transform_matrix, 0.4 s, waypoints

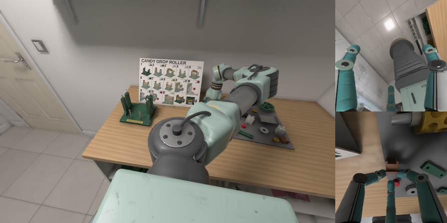R -115 -729 45, 2 13 -99, -76 64 7, 24, tips 0 -20 146, 19 12 146, -15 8 145. L 452 12 433, 0 0 -100, 0 -100 0, 142, tips 0 82 147, 71 -41 147, -71 -41 147. Base. Head -80 42. Camera 37 -86 583, 13 -73 -67, -98 -18 0
right matrix: -0.645 -0.764 0.023 -0.115 -0.755 0.641 0.134 -0.729 -0.118 0.069 -0.991 0.045; gripper: 0.024; thumb: 0.000 -0.020 0.146; index: 0.019 0.012 0.146; middle: -0.015 0.008 0.145
left matrix: 1.000 0.000 -0.002 0.452 0.000 -1.000 0.002 0.012 -0.002 -0.002 -1.000 0.433; gripper: 0.142; thumb: 0.000 0.082 0.147; index: 0.071 -0.041 0.147; middle: -0.071 -0.041 0.147
base: 0.000 0.000 0.000
head: -1.394 0.734

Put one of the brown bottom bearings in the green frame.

right matrix: -0.644 -0.764 0.023 -0.115 -0.756 0.641 0.135 -0.729 -0.118 0.070 -0.991 0.099; gripper: 0.009; thumb: 0.000 -0.016 0.146; index: 0.015 0.008 0.145; middle: -0.016 0.009 0.144
left matrix: 1.000 0.000 -0.002 0.453 0.000 -1.000 0.002 0.012 -0.002 -0.002 -1.000 0.433
base: 0.000 0.000 0.001
head: -1.392 0.734
